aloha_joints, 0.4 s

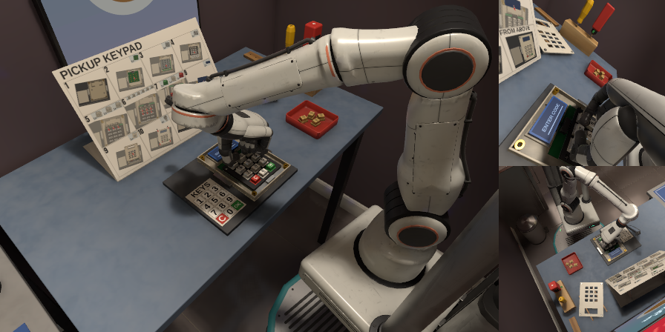R joints -38 7 111 -64 102 97, 463 148 897, -1 -3 -100, 14 -99 3, 4, tips 24 48 155, 25 82 157, 9 64 89, -15 61 80, -31 60 72. Torso joints 380. Base. Camera -52 531 1542, 54 -43 -73, -61 -79 1
[-0.658, 0.128, 1.940, -1.122, 1.785, 1.702, 0.03, 0.024, 0.048, 0.155, 0.025, 0.082, 0.157, 0.009, 0.064, 0.089, -0.015, 0.061, 0.080, -0.031, 0.060, 0.072, 0.380, 0.000, 0.000, 0.000]

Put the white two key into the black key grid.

[-0.658, 0.127, 1.941, -1.120, 1.783, 1.703, 0.05, 0.024, 0.046, 0.155, 0.025, 0.083, 0.157, 0.009, 0.064, 0.089, -0.014, 0.061, 0.080, -0.031, 0.060, 0.072, 0.380, 0.000, 0.000, 0.000]
